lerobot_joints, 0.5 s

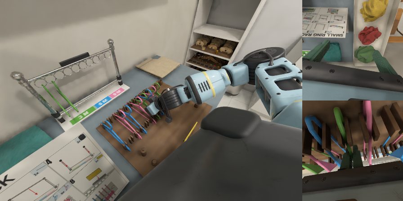R joints 114 64 -116 121 29 -45 74, 522 -278 44, 62 16 -77, -22 97 2, 5. L joints 47 124 12 106 132 -107 21, 314 443 461, 0 0 -100, 0 100 0, 110. Torso joints 377. Base. Head -37 47. Camera 188 -48 539, 54 -41 -73, -61 -80 0
{"right_j1.pos": 113.9, "right_j2.pos": 64.1, "right_j3.pos": -115.6, "right_j4.pos": 121.1, "right_j5.pos": 28.7, "right_j6.pos": -44.8, "right_j7.pos": 74.4, "right_grip.pos": 4, "left_j1.pos": 47.5, "left_j2.pos": 123.9, "left_j3.pos": 11.7, "left_j4.pos": 106.2, "left_j5.pos": 132.0, "left_j6.pos": -107.3, "left_j7.pos": 20.9, "left_grip.pos": 100, "t1.pos": 377.0, "forward.pos": 0.0, "left.pos": 0.0, "turn_left.pos": 0.0, "pan.pos": -37.3, "tilt.pos": 46.9}

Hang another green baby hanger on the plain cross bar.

{"right_j1.pos": 117.4, "right_j2.pos": 65.8, "right_j3.pos": -114.7, "right_j4.pos": 123.7, "right_j5.pos": 33.9, "right_j6.pos": -46.7, "right_j7.pos": 70.9, "right_grip.pos": 0, "left_j1.pos": 47.5, "left_j2.pos": 123.9, "left_j3.pos": 11.7, "left_j4.pos": 106.2, "left_j5.pos": 132.0, "left_j6.pos": -107.3, "left_j7.pos": 20.9, "left_grip.pos": 100, "t1.pos": 377.0, "forward.pos": 0.0, "left.pos": 0.0, "turn_left.pos": 0.0, "pan.pos": -37.3, "tilt.pos": 46.9}
